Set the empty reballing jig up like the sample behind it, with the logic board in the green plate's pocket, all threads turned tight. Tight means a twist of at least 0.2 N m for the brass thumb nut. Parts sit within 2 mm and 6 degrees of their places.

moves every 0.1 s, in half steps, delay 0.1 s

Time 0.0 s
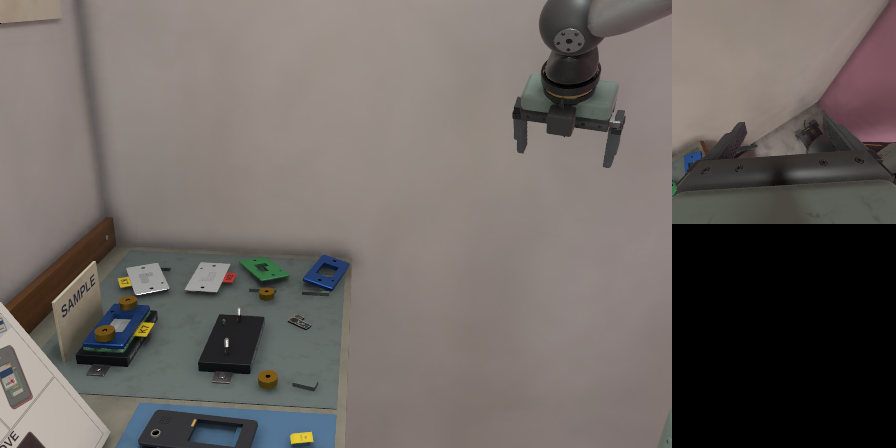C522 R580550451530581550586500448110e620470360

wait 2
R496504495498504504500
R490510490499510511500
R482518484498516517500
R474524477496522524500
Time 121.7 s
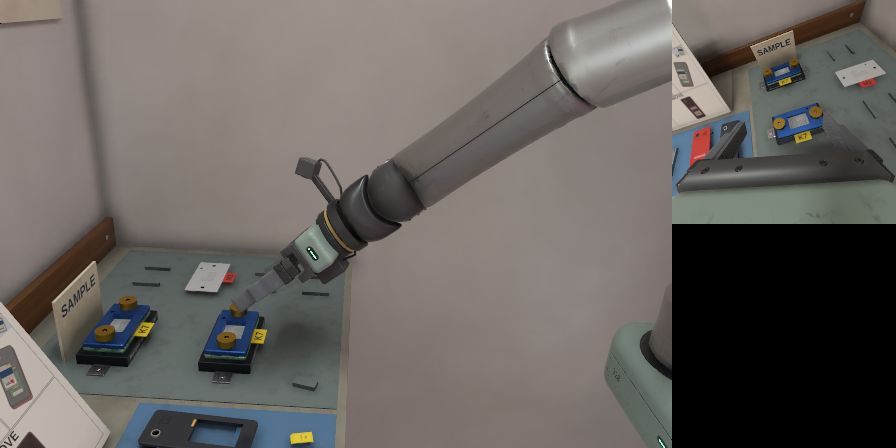C522 R470589413424564507522515596110e569496362

hold
hold
hold
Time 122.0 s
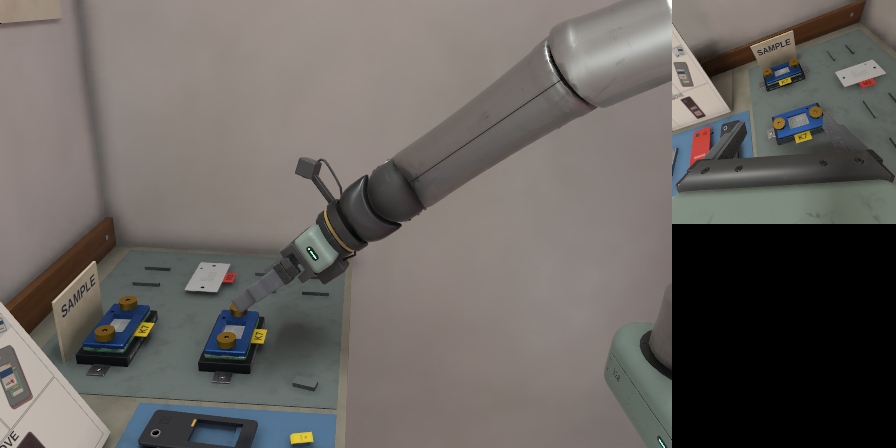C522 R470589413424564507522515596110e569496362

done
